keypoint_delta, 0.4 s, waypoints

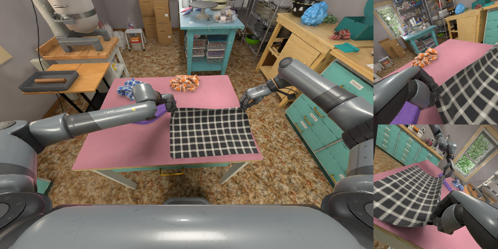R 323 495 467, -11 99 -2, -99 -11 3, 0, tips 13 48 120, 24 52 123, 6 58 125, -13 50 121. L -73 499 449, 27 96 -7, -18 -2 -98, 0, tips 15 -47 120, 24 -54 124, 6 -57 125, -13 -49 121. Base. Head 0 54. Camera 701, 0 81 58, 100 0 0

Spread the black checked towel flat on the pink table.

R501529527500501502492499505t508523488i499485493m500488494r500500500 L504527522491504513487503514t506477487i498519491m500511495r500500500 B500500500
